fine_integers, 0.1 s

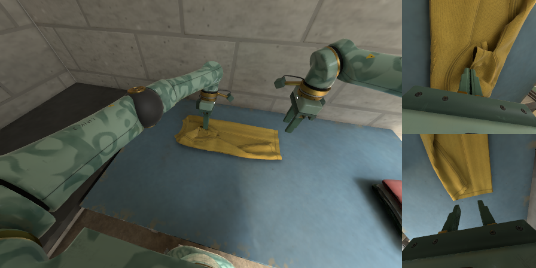R 582 -193 950, 0 1 -100, 100 -1 0, 41. L 596 104 855, -31 0 -95, -95 -1 31, 2. Base. Camera 172 19 1298, 64 16 -76, 24 -97 0
58222,-19263,95010,-22315,-21983,-159,4063,59561,10393,85458,20607,-20460,-3218,178,0,0,0

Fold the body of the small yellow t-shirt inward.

58213,-19276,95006,-22312,-21980,-163,4063,59835,10331,85293,20641,-20495,-3204,0,-6,0,0
